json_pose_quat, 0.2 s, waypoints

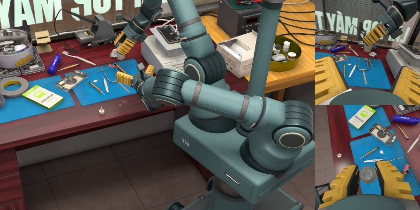R 64 -637 945, 57 -27 -78, -42 -91 1, 30. L 112 -489 933, -30 -95 -2, -95 30 0, 87. Camera 1129 789 2053, -53 -59 -62, -76 65 3
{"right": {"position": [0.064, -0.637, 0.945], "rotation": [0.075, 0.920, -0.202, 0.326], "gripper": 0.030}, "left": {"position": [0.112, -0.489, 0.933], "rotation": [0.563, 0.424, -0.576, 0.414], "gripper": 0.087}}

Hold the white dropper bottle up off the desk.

{"right": {"position": [0.071, -0.612, 0.950], "rotation": [0.053, 0.929, -0.155, 0.331], "gripper": 0.025}, "left": {"position": [0.098, -0.521, 0.924], "rotation": [0.568, 0.419, -0.574, 0.415]}}
